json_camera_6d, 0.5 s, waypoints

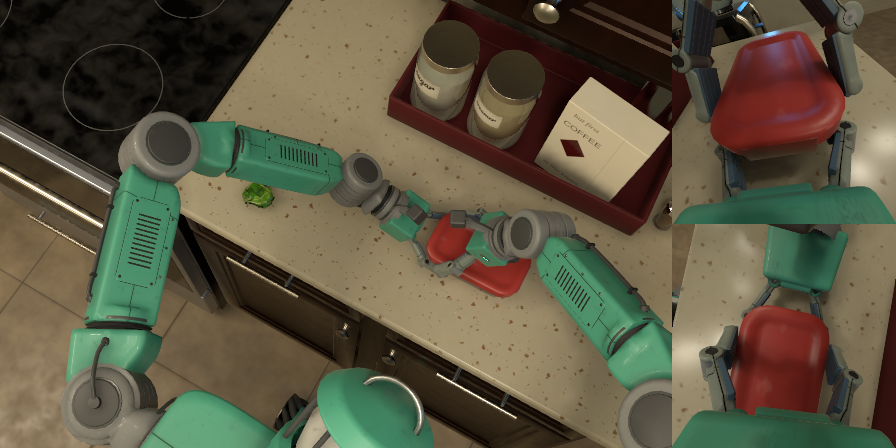R 203 32 1302, -44 7 90, 49 -82 31, 97. L 206 47 1338, 80 56 21, -49 81 -32, 78. Base. Camera 1287, 1 -35 -94
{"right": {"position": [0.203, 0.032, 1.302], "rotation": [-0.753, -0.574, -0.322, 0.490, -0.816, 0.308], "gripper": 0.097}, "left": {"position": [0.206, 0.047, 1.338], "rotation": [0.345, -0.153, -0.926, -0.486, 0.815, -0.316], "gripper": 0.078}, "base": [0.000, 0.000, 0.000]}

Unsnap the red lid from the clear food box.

{"right": {"position": [0.207, 0.029, 1.291], "rotation": [-0.753, -0.573, -0.324, 0.486, -0.816, 0.312], "gripper": 0.089}, "left": {"position": [0.203, 0.049, 1.345], "rotation": [0.345, -0.155, -0.926, -0.487, 0.814, -0.318], "gripper": 0.068}, "base": [0.000, -0.001, 0.000]}
